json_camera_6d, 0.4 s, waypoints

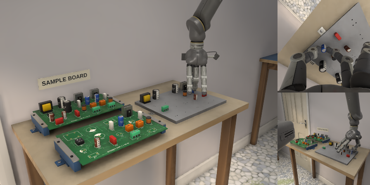R 262 -34 1153, 2 94 34, -12 34 -93, 13, tips 0 -20 176, 30 122 159, 0 17 177, -30 121 160. Base. Camera 404, -2 -94 -34
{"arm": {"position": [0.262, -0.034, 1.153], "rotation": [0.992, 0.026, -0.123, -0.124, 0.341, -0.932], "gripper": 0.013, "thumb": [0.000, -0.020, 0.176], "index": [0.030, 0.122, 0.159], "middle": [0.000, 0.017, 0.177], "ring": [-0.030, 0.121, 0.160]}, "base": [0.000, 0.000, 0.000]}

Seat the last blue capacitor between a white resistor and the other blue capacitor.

{"arm": {"position": [0.246, -0.069, 1.122], "rotation": [0.980, 0.052, -0.190, -0.196, 0.338, -0.920], "gripper": 0.000, "thumb": [0.000, -0.013, 0.173], "index": [0.030, 0.108, 0.170], "middle": [0.000, 0.005, 0.173], "ring": [-0.030, 0.109, 0.169]}, "base": [0.000, 0.000, 0.000]}
